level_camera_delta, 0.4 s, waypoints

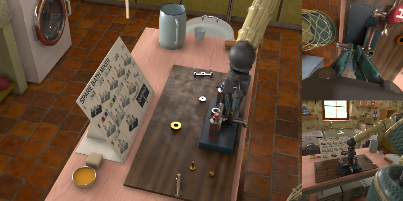R 295 945 1049, 0 100 0, -92 0 39, 11. Base. Camera 1925, 0 65 76, 100 0 0

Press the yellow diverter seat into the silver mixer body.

R500509500500500500489 B500500500
